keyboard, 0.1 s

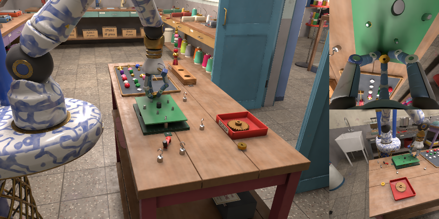R -36 393 953, -1 100 1, -100 -1 7, 20, tips 0 -17 146, 17 9 146, -16 9 146. Base. Camera 1300, 1 44 90, 100 -2 0

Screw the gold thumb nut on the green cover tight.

> e13 x15
